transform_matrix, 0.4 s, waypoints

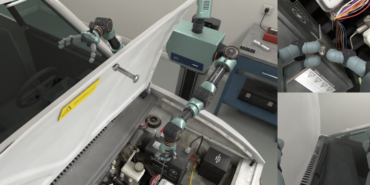R 796 -278 1474, 98 16 -7, 17 -95 26, 126, tips 0 -75 146, 12 74 147, -12 74 147. L 702 170 910, 7 -1 -100, 74 -67 6, 8, tips 0 13 129, 12 -12 131, -12 -12 131. Camera 1393 377 2059, -63 -36 -69, -53 84 5
right matrix: 0.022 0.175 0.984 0.796 0.269 -0.949 0.163 -0.278 0.963 0.262 -0.068 1.474; gripper: 0.126; thumb: 0.000 -0.075 0.146; index: 0.012 0.074 0.147; middle: -0.012 0.074 0.147
left matrix: 0.666 0.742 0.074 0.702 0.745 -0.667 -0.011 0.170 0.041 0.062 -0.997 0.910; gripper: 0.008; thumb: 0.000 0.013 0.129; index: 0.012 -0.012 0.131; middle: -0.012 -0.012 0.131

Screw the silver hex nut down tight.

right matrix: 0.022 0.175 0.984 0.796 0.269 -0.949 0.163 -0.277 0.963 0.261 -0.068 1.474
left matrix: 0.442 0.894 0.071 0.703 0.897 -0.443 -0.003 0.171 0.029 0.065 -0.997 0.908; gripper: 0.001; thumb: 0.000 0.009 0.130; index: 0.012 -0.010 0.131; middle: -0.012 -0.005 0.131
